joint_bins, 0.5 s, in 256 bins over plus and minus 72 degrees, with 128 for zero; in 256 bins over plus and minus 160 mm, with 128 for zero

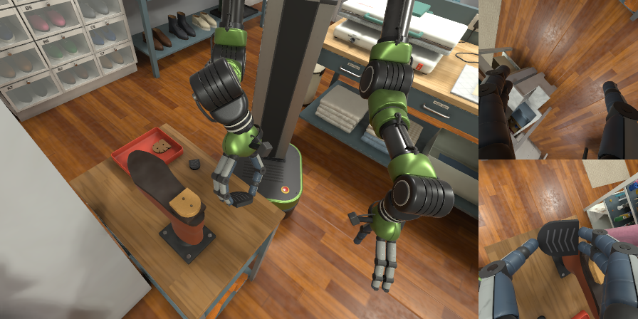R joints -4 25 96 34 -109 54, 679 -117 261, 59 8 -80, 58 -73 35, 56, tips 0 -37 145, 12 36 147, -12 36 147. L joints 0 37 56 0 -104 0, 727 221 121, 48 0 -88, -88 0 -48, 126, tips 0 75 145, 12 -74 147, -12 -74 147. Torso joints 648. Base. Camera 979 -114 743, -63 -3 -77, -13 99 7

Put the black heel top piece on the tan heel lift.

139 146 108 136 129 203 83 128 128 128 128 128 128 128 128 128 128 128 128 128 128 128 255 128 128 128 128 128 128 128 128 128 128 128 128 128
